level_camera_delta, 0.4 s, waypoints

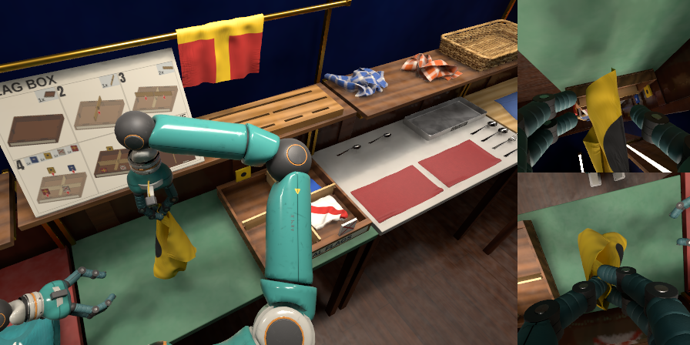R -219 612 471, -1 100 -1, -95 -1 -32, 0, tips 0 -5 146, 12 2 147, -12 7 147. L -391 831 387, 64 55 54, -47 -28 84, 50, tips 0 34 145, 12 -33 147, -12 -33 147. Base. Camera 1795, 1 71 70, 100 -2 0

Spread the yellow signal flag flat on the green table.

R500500500t500512495i500492496m500492497 L507499500497498490490t500495500i500505500m500505500 B500500500
